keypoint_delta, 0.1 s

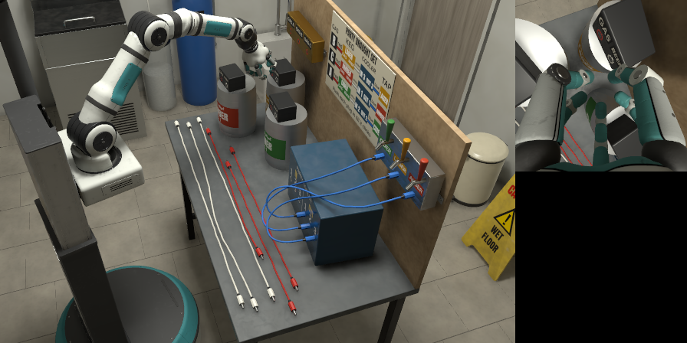R 29 1125 1815, 34 87 36, 57 11 -82, 41, tips 0 -29 147, 27 -9 147, 17 23 147, -17 23 147, -28 -9 146. Base. Camera 1452, 0 68 74, 100 0 0

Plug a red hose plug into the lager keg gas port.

R499525540517499496524487490t500499500i500500499m500500500r500500500l500500500 B500500500
